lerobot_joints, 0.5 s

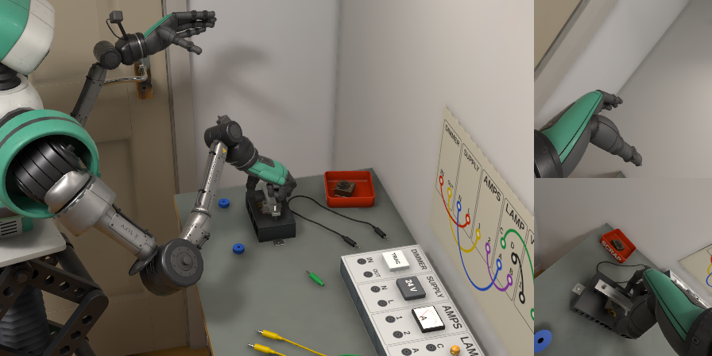R joints 39 30 -39 107 14 -95 57, 533 -162 58, -1 -1 -100, 95 -32 0, 19, tips 17 24 107, 17 72 107, 6 44 69, -10 41 62, -22 40 56. L joints 14 -10 -8 138 -2 -52 67, 522 112 362, 74 -67 -8, -66 -70 -27, 96, tips 15 12 123, 21 -106 124, 4 -106 125, -13 -107 122, -28 -104 102. Torso joints 282. Camera -300 -1540 1242, 42 70 -57, 86 -51 0
{"right_j1.pos": 39.1, "right_j2.pos": 30.2, "right_j3.pos": -39.4, "right_j4.pos": 107.3, "right_j5.pos": 13.6, "right_j6.pos": -94.6, "right_j7.pos": 56.9, "right_grip.pos": 19, "right_thumb_x.pos": 16.9, "right_thumb_y.pos": 24.3, "right_thumb_z.pos": 107.1, "right_index_x.pos": 16.7, "right_index_y.pos": 71.7, "right_index_z.pos": 107.5, "right_middle_x.pos": 6.4, "right_middle_y.pos": 44.0, "right_middle_z.pos": 69.5, "right_ring_x.pos": -10.2, "right_ring_y.pos": 40.8, "right_ring_z.pos": 61.7, "right_little_x.pos": -21.7, "right_little_y.pos": 39.9, "right_little_z.pos": 55.6, "left_j1.pos": 14.2, "left_j2.pos": -10.0, "left_j3.pos": -7.5, "left_j4.pos": 137.8, "left_j5.pos": -1.9, "left_j6.pos": -52.4, "left_j7.pos": 66.8, "left_grip.pos": 100, "left_thumb_x.pos": 15.0, "left_thumb_y.pos": 12.0, "left_thumb_z.pos": 123.1, "left_index_x.pos": 21.1, "left_index_y.pos": -105.6, "left_index_z.pos": 124.2, "left_middle_x.pos": 4.0, "left_middle_y.pos": -106.2, "left_middle_z.pos": 125.3, "left_ring_x.pos": -12.6, "left_ring_y.pos": -106.9, "left_ring_z.pos": 121.5, "left_little_x.pos": -28.1, "left_little_y.pos": -104.4, "left_little_z.pos": 102.2, "t1.pos": 282.4}

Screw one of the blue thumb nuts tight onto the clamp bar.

{"right_j1.pos": 40.3, "right_j2.pos": 29.9, "right_j3.pos": -38.7, "right_j4.pos": 108.0, "right_j5.pos": 14.4, "right_j6.pos": -96.5, "right_j7.pos": 56.2, "right_grip.pos": 19, "right_thumb_x.pos": 16.8, "right_thumb_y.pos": 24.5, "right_thumb_z.pos": 107.0, "right_index_x.pos": 16.6, "right_index_y.pos": 69.7, "right_index_z.pos": 107.6, "right_middle_x.pos": 6.4, "right_middle_y.pos": 43.4, "right_middle_z.pos": 74.4, "right_ring_x.pos": -10.2, "right_ring_y.pos": 40.7, "right_ring_z.pos": 66.0, "right_little_x.pos": -21.5, "right_little_y.pos": 40.3, "right_little_z.pos": 57.8, "left_j1.pos": 14.2, "left_j2.pos": -10.0, "left_j3.pos": -7.5, "left_j4.pos": 137.7, "left_j5.pos": -1.9, "left_j6.pos": -52.3, "left_j7.pos": 66.8, "left_grip.pos": 100, "left_thumb_x.pos": 15.0, "left_thumb_y.pos": 11.9, "left_thumb_z.pos": 123.1, "left_index_x.pos": 21.1, "left_index_y.pos": -105.6, "left_index_z.pos": 124.2, "left_middle_x.pos": 4.0, "left_middle_y.pos": -106.2, "left_middle_z.pos": 125.3, "left_ring_x.pos": -12.6, "left_ring_y.pos": -106.9, "left_ring_z.pos": 121.5, "left_little_x.pos": -28.1, "left_little_y.pos": -104.4, "left_little_z.pos": 102.2, "t1.pos": 282.4}
